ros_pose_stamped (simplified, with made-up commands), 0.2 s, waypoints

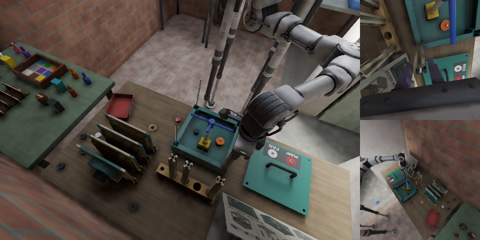R 766 110 221, 0 0 -100, -100 -1 0, 34. Base. Camera 1059 35 748, -50 -22 -84, -45 89 3
pose: {position: {x: 0.7663, y: 0.1105, z: 0.2210}, orientation: {x: 0.710, y: -0.704, z: 0.002, w: 0.001}}
gripper: {position: 0.0338}
base: {forward: 0.0000, left: 0.0000, turn_left: 0.000}

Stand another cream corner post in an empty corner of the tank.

pose: {position: {x: 0.7673, y: 0.1102, z: 0.2560}, orientation: {x: 0.710, y: -0.704, z: 0.002, w: 0.002}}
gripper: {position: 0.0368}
base: {forward: 0.0001, left: 0.0001, turn_left: 0.000}
